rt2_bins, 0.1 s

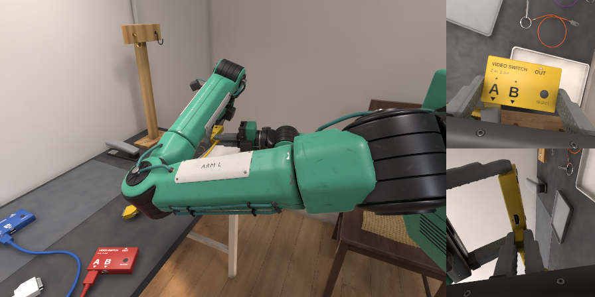R 542 419 125, 38 92 -10, 7 -14 -99, 9. L 585 431 134, 28 20 -94, 84 -53 14, 90. Camera -164 500 476, 87 -12 -47, -13 -99 0

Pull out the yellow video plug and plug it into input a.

0 126 124 129 127 129 129 255 128 128 128 128 128 128 70
